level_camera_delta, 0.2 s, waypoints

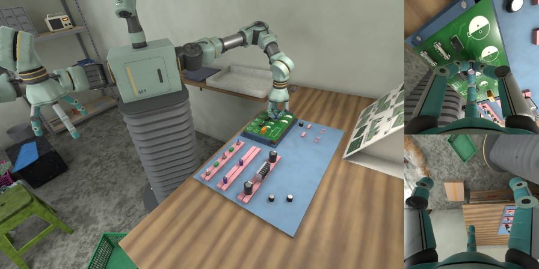R -468 306 531, 0 100 0, 96 0 28, 142, tips 0 -82 147, 71 41 147, -71 41 147. L 302 558 859, -1 100 -1, 78 0 -63, 10, tips 0 13 146, 11 -6 146, -12 -7 146. Base. Camera 624, -7 59 80, 99 12 0

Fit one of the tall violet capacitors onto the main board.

R500500500500500500500 L500504500500500500490t500489495i486508492m513509492 B500500500
